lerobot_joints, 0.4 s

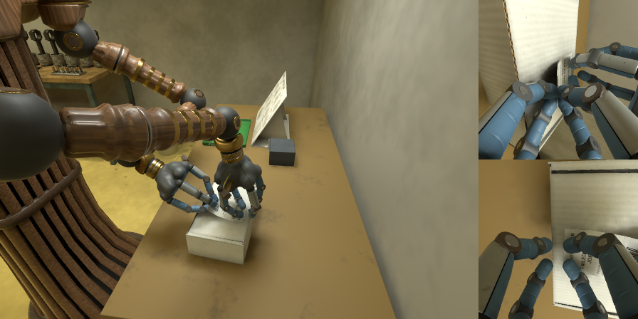R joints 23 92 -109 96 77 -68 -57, 731 -27 107, 21 0 -98, -67 72 -15, 29, tips 0 -25 179, 24 -1 178, 0 24 178, -25 0 179. L joints 30 57 -113 125 -9 -99 -42, 621 -28 113, 87 -2 -50, 37 70 61, 2, tips 0 10 179, 12 0 178, 1 -11 178, -11 0 179. Torso joints 343. Base. Camera 831 -591 659, -18 82 -55, 98 21 -1
{"right_j1.pos": 23.5, "right_j2.pos": 92.0, "right_j3.pos": -109.2, "right_j4.pos": 95.8, "right_j5.pos": 77.3, "right_j6.pos": -67.6, "right_j7.pos": -57.2, "right_grip.pos": 15, "right_thumb_x.pos": 0.0, "right_thumb_y.pos": -24.7, "right_thumb_z.pos": 178.7, "right_index_x.pos": 23.8, "right_index_y.pos": -0.6, "right_index_z.pos": 178.2, "right_middle_x.pos": 0.0, "right_middle_y.pos": 23.5, "right_middle_z.pos": 178.2, "right_ring_x.pos": -24.6, "right_ring_y.pos": -0.5, "right_ring_z.pos": 179.1, "left_j1.pos": 29.8, "left_j2.pos": 57.4, "left_j3.pos": -112.8, "left_j4.pos": 124.8, "left_j5.pos": -9.3, "left_j6.pos": -99.3, "left_j7.pos": -42.1, "left_grip.pos": 1, "left_thumb_x.pos": 0.0, "left_thumb_y.pos": 10.1, "left_thumb_z.pos": 178.6, "left_index_x.pos": 11.9, "left_index_y.pos": -0.3, "left_index_z.pos": 177.8, "left_middle_x.pos": 0.6, "left_middle_y.pos": -11.5, "left_middle_z.pos": 177.8, "left_ring_x.pos": -10.9, "left_ring_y.pos": -0.5, "left_ring_z.pos": 178.9, "t1.pos": 342.8, "forward.pos": 0.0, "left.pos": 0.0, "turn_left.pos": 0.0}

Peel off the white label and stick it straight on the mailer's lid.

{"right_j1.pos": 24.3, "right_j2.pos": 92.1, "right_j3.pos": -110.2, "right_j4.pos": 100.3, "right_j5.pos": 75.3, "right_j6.pos": -67.5, "right_j7.pos": -53.0, "right_grip.pos": 15, "right_thumb_x.pos": 0.0, "right_thumb_y.pos": -24.7, "right_thumb_z.pos": 178.7, "right_index_x.pos": 25.7, "right_index_y.pos": 0.0, "right_index_z.pos": 179.3, "right_middle_x.pos": 0.4, "right_middle_y.pos": 24.8, "right_middle_z.pos": 179.0, "right_ring_x.pos": -24.7, "right_ring_y.pos": -0.5, "right_ring_z.pos": 179.1, "left_j1.pos": 29.8, "left_j2.pos": 57.3, "left_j3.pos": -113.1, "left_j4.pos": 124.5, "left_j5.pos": -9.5, "left_j6.pos": -99.1, "left_j7.pos": -41.9, "left_grip.pos": 0, "left_thumb_x.pos": 0.0, "left_thumb_y.pos": 3.0, "left_thumb_z.pos": 174.6, "left_index_x.pos": 3.3, "left_index_y.pos": 0.4, "left_index_z.pos": 173.0, "left_middle_x.pos": 0.4, "left_middle_y.pos": -2.6, "left_middle_z.pos": 172.9, "left_ring_x.pos": 0.0, "left_ring_y.pos": 0.5, "left_ring_z.pos": 172.8, "t1.pos": 345.9, "forward.pos": -0.1, "left.pos": -0.1, "turn_left.pos": 0.0}
